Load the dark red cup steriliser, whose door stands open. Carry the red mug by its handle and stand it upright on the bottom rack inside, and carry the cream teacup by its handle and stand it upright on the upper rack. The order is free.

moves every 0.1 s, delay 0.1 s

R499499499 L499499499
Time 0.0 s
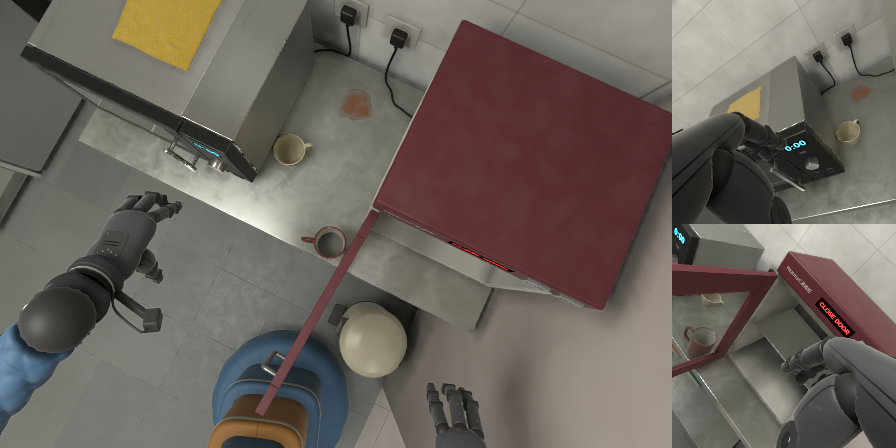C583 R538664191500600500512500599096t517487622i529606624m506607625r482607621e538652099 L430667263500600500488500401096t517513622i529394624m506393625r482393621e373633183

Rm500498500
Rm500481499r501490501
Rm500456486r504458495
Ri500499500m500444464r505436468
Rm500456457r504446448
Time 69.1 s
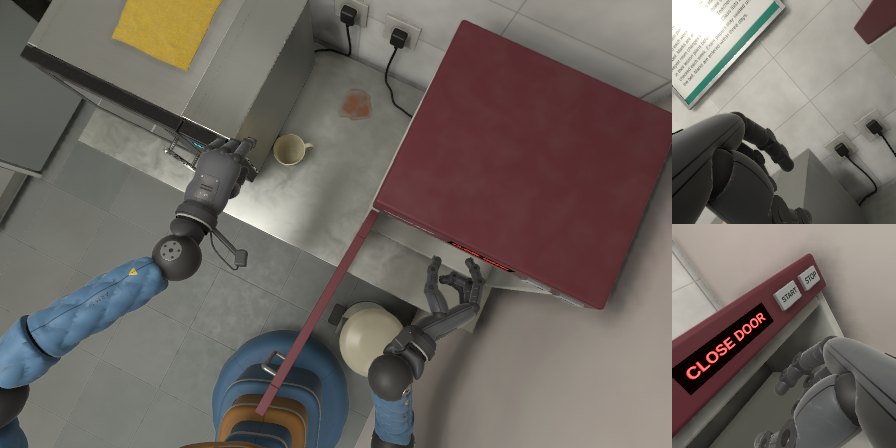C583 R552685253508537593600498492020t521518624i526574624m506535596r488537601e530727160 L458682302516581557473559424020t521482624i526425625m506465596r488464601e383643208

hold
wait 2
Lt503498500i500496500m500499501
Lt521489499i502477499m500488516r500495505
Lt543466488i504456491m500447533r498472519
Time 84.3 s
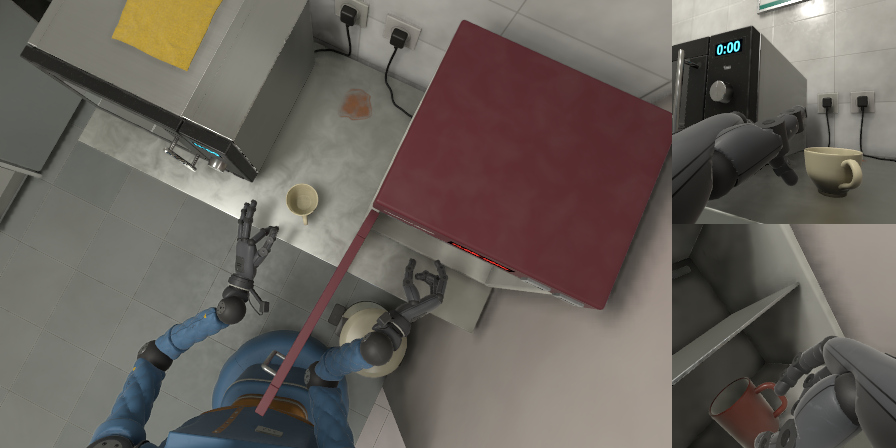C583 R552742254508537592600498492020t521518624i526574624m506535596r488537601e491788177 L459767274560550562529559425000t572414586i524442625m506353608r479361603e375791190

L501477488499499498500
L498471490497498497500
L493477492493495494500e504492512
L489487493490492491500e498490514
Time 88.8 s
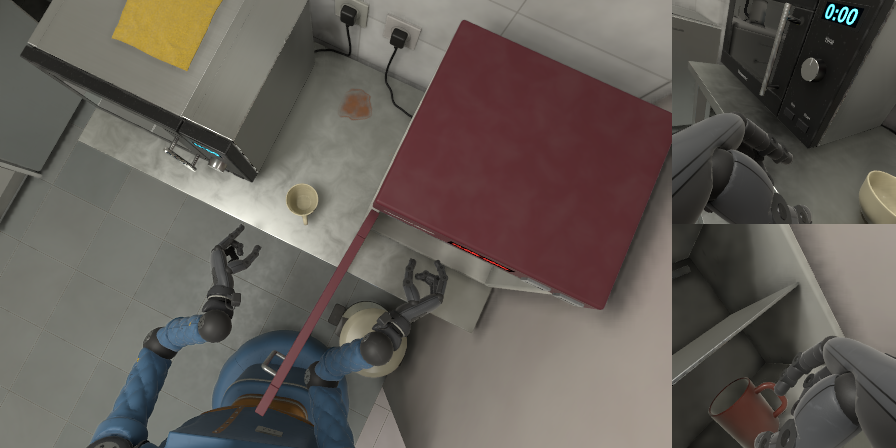C583 R552742254508537592600498492020t521518624i526574624m506535596r488537601e491788177 L445758268558557557570500429026t521479624i527414628m506460591r487462559e382784200

Lm500501505
Lm500501505
Lm500500505
L501498500501501502500m500500505
L504496502504503505500m500499505
L506494504507505508500m500499505
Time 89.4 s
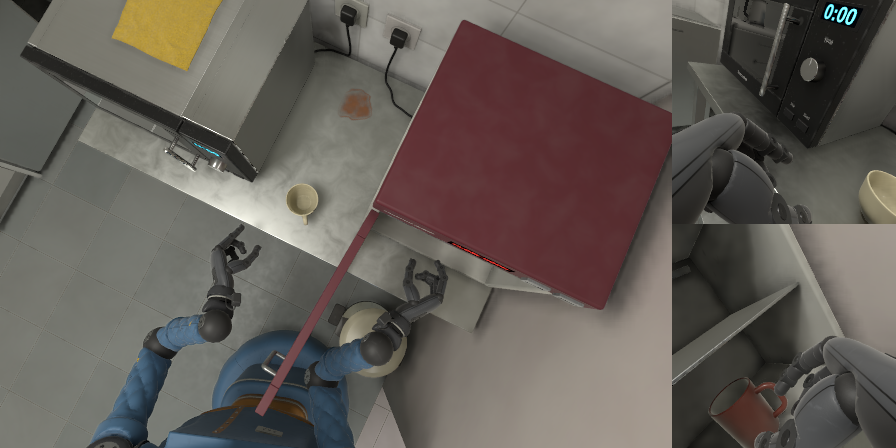C583 R552742254508537592600498492020t521518624i526574624m506535596r488537601e491788177 L445758268558558557570501428025t521479624i527414628m506460598r487463559e382784200

L509492506509506510500m500499505
L510491507510507512500m500499505
L510492507510508513500m500499505
L510492506510508512500m500499505e490489511
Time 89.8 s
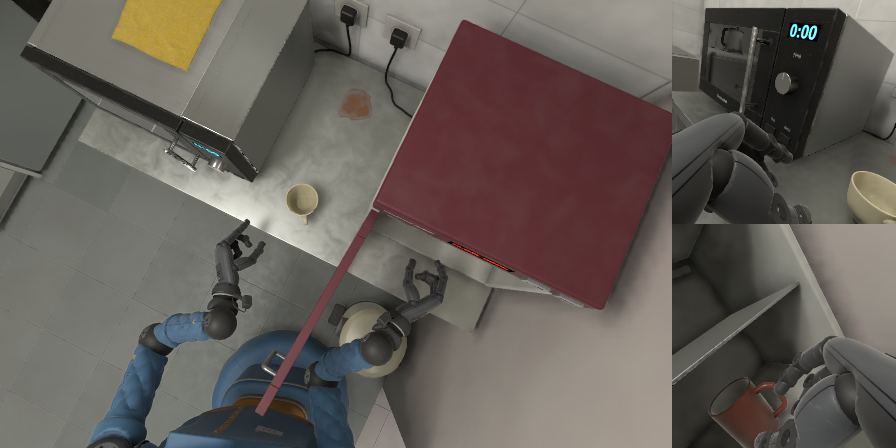C583 R552742254508537592600498492020t521518624i526574624m506535596r488537601e491788177 L448755271554559560561520424026t521479624i527414628m506459604r487463559e380781203

L511492506510508512500m500499505e491488511
L511492506510508513500m500498505e493489509
L511492506511507513500m500498504e494489509
L512492506511507512500
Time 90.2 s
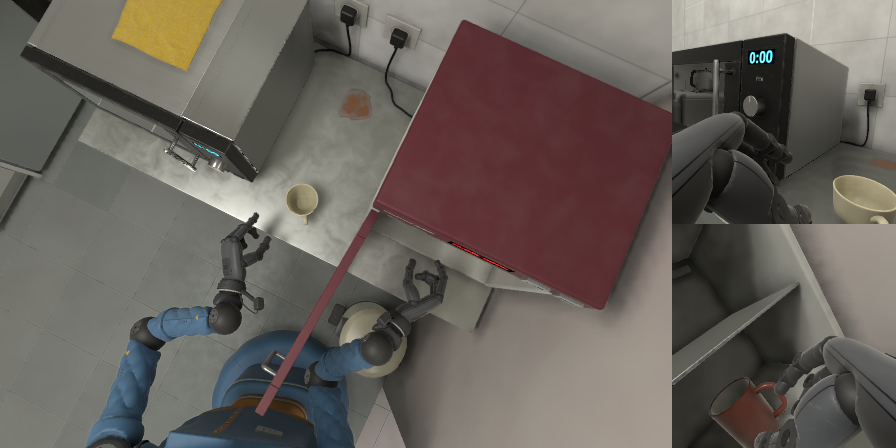C583 R552742253508537592600498492020t521518624i526574624m506535596r488537601e491788177 L454752275549561563543546422027t521479624i527414628m506457611r487463559e376775209

L512493506510507512500
L512492505510507513500m500500501
L513492505510508514500
L514493506510508514500
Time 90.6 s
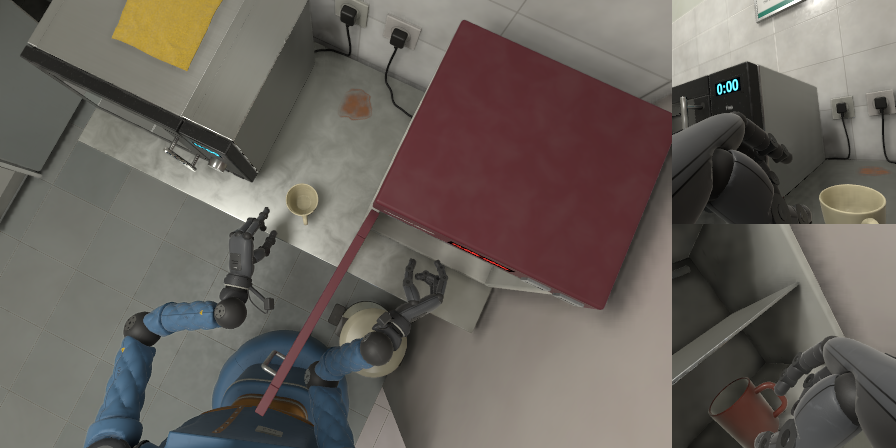C583 R552742254508537592600498492020t521518624i526574624m506535596r488537601e491788177 L459749278544560567523565427028t521479624i527414628m506456613r487463559e374770212

L514493505510507513500
L514493504509506513500e501484510
L515494504509506514500e502483511
L516494504509506514500e505485509
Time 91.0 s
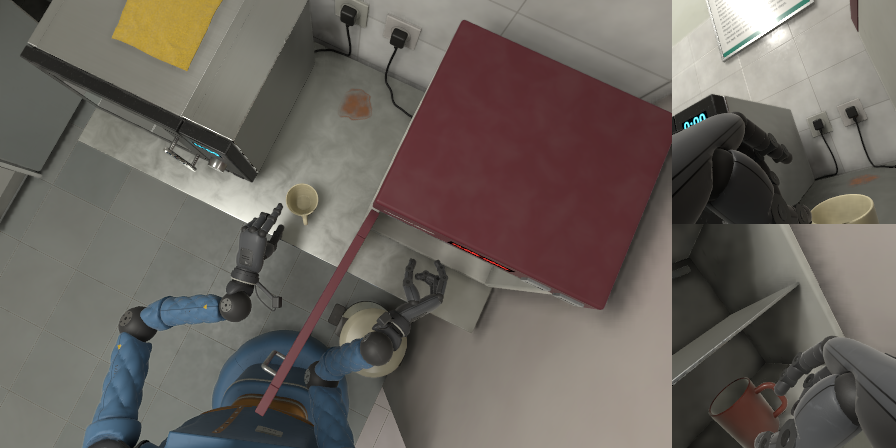C583 R552742253508537592600498492020t521518624i526574624m506535596r488537601e491788177 L465747281538559571501577436028t521479624i527414628m506456614r487463559e375763217

L519495503509505514500e508486509
L521494502509505515500
L521496502509504515500
L521496501509503515500
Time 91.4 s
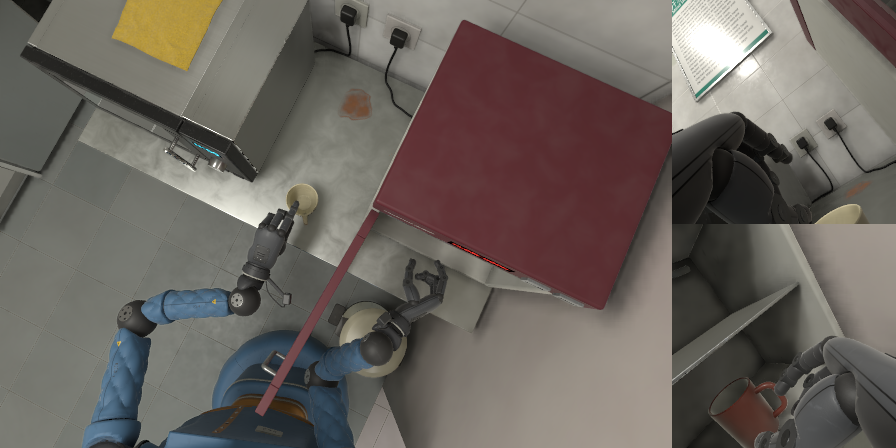C583 R552742254508537592600498492020t521518624i526574624m506535596r488537601e491788177 L474745284530557577477582448028t521479624i527414628m506456614r487463559e379757221

L523498500508503515500
L524501500508503515500
L524504500509503515500e518486505
L520506500507503513500
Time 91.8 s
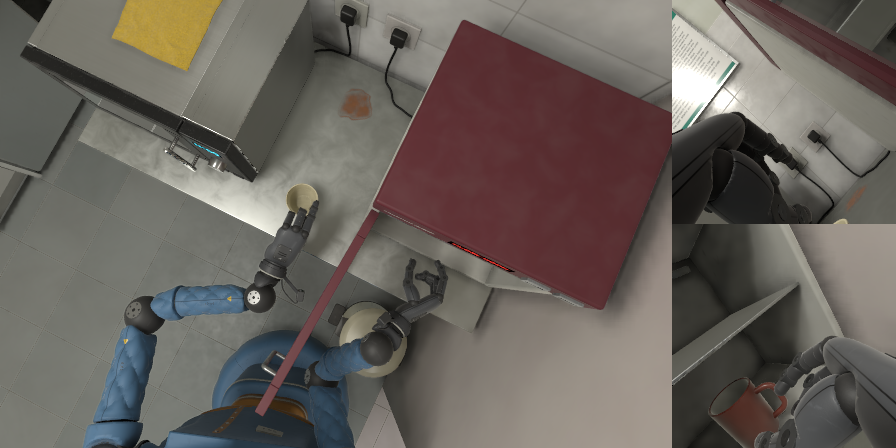C583 R552742254508537592600498492020t521518624i526574624m506535596r488537601e491788177 L484746285520552583456580460028t521479624i527413628m506456614r487463559e387751223

L512509500504502509500
L506508499502501504500
L502503499
hold
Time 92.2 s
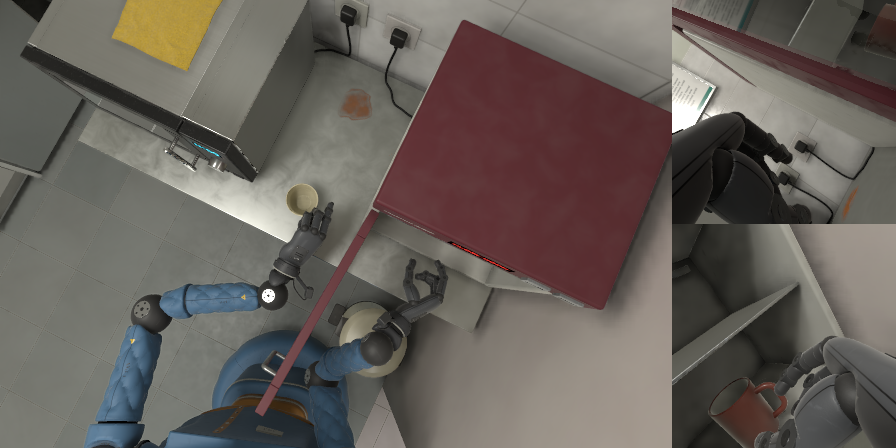C583 R552742254508537592600498492020t521518624i526574624m506535596r488537601e491788177 L489749285516550585446577466028t521479624i527413628m506456614r487463559e390750223

L499499499500500500500
hold
L499498499i501492498
Li500499500
L499498499i500499500
hold
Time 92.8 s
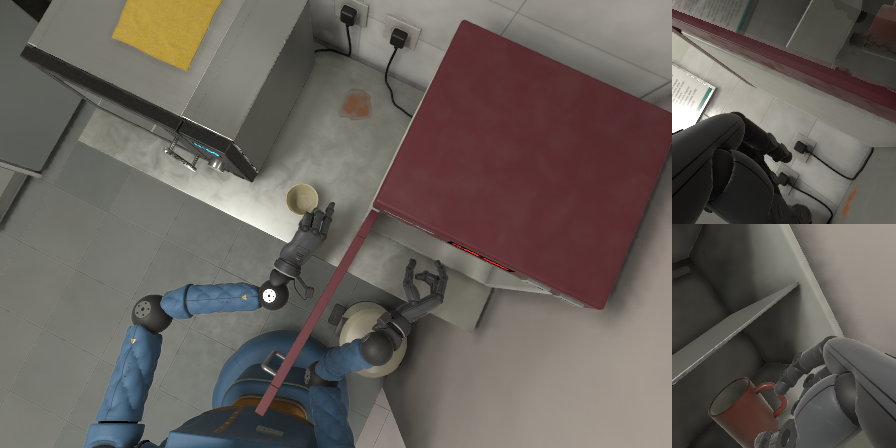C583 R552742254508537592600498492020t521518624i526574624m506535596r488537601e491788177 L489749285516550585446577466028t521479624i527413628m506456614r487463559e390750223

Li500501500
Li500501500
Li500501500
Li500503500
Li500504500
hold
Li500504499
Li500504499
Li500505499
Li500505499
Li500507499
Li500506498
Li500506498
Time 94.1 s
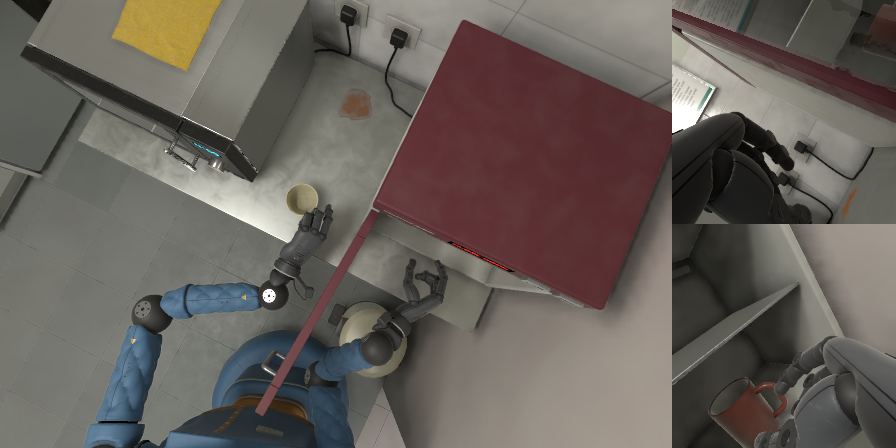C583 R552742254508537592600498492020t521518624i526574624m506535596r488537601e491788177 L489749285516550585446577466021t521479624i526426626m506456614r487463559e390750223

hold
hold
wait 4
L503500501504500502500
L506502503507499504500
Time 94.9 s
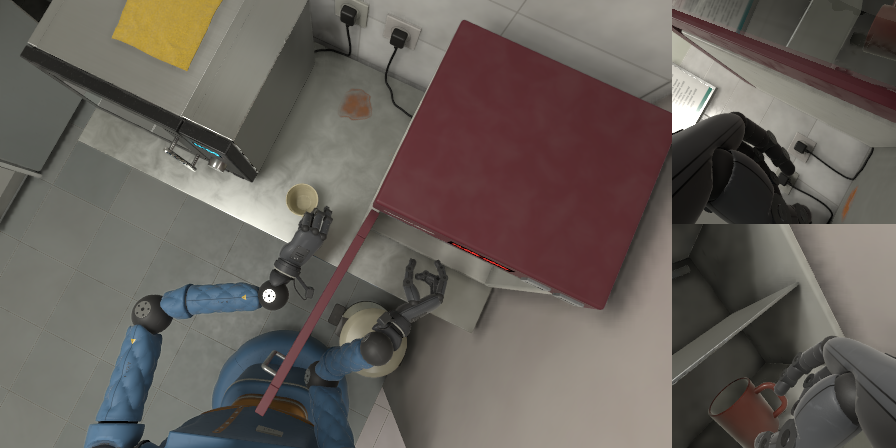C583 R552742253508537592600498492020t521518624i526574624m506535596r488537601e491788177 L489749286516548586445577468019t521479624i526430625m506456614r487463559e391751223

L508511503507499505500
L507519502507499505500
L501522499
L495520496502499500500e498510495
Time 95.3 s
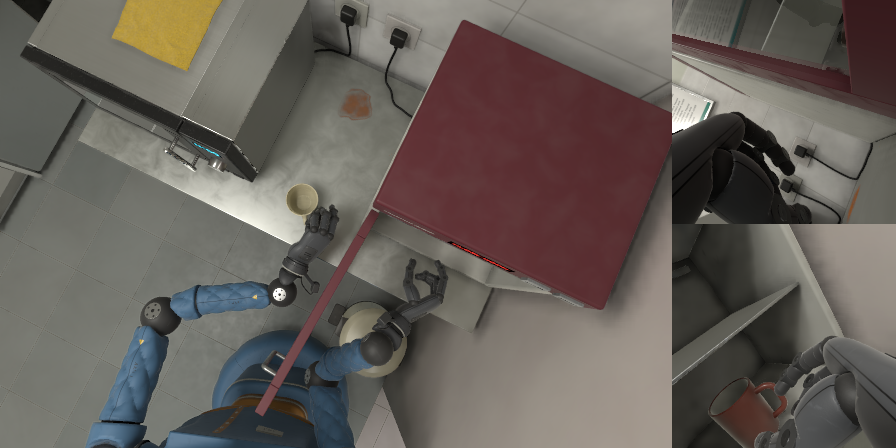C583 R552742254508537592600498492020t521518624i526574624m506535596r488537601e491788177 L492757287511541591440576473019t521479624i526430625m506456614r487463559e394754221

L488512493500499498500
L483503491499498496500
L480500491499497494500
L479498492499496493500
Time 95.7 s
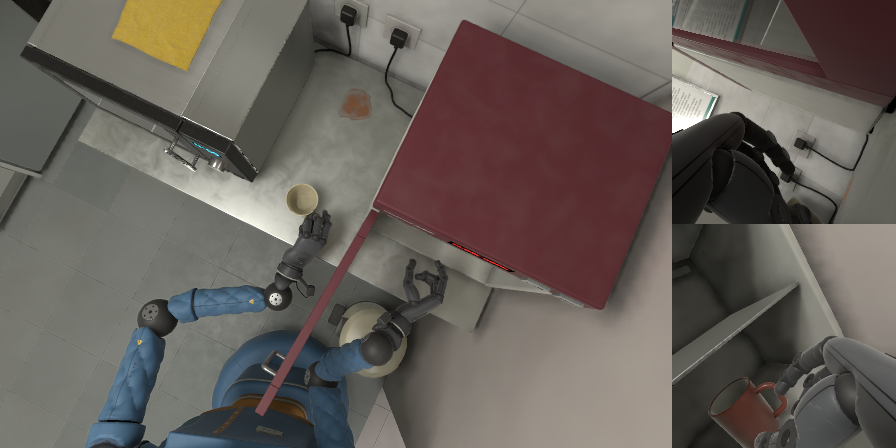C583 R552742253508537592600498492020t521518624i526574624m506535596r488537601e491788177 L487760284511541591444578472019t521479624i526430625m506456614r487463559e390757220

L478498494499496493500
L478497497499496493500e486506497
L479498500499496492500e487505498
L479498502500496492500
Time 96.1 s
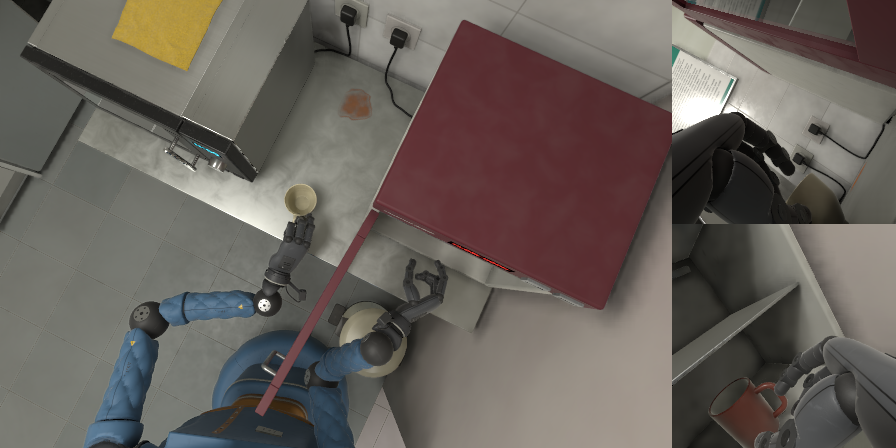C583 R552742253508537592600498492020t521518624i526574624m506535596r488537601e491788177 L476760282510541591457584467019t521479624i526430625m506456614r487463559e382762218

L481499503500496493500
L486496501500496494500
R500498498 L493489493
L499482486499499499500
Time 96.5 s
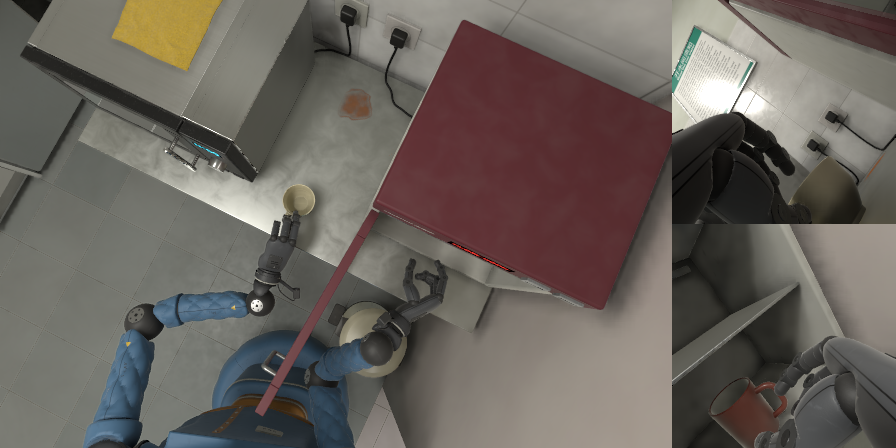C583 R552742253508537592600498492020t521518624i526574624m506535596r488537601e491788177 L470759283509540591466587465019t521479624i526431625m506456614r487463559e379764217

L499478486496498496500
L497478489493497493500e505495503
L495483493490496490500
L495489497488495488500
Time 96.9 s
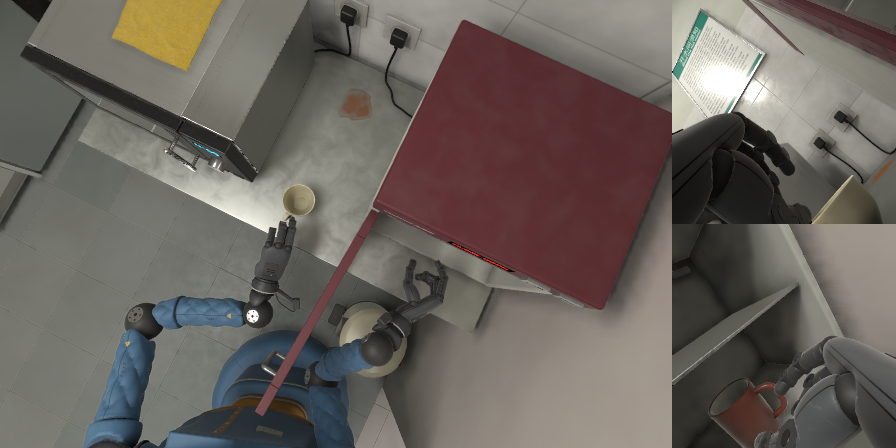C583 R552742253508537592600498492020t521518624i526574624m506535596r488537601e491788177 L469750277510548587476586455019t521479624i526431625m506456614r487463559e381763217

L495494498488495488500
L495495499488495488500
L494496499488495488500
L494497499488495488500e508502498
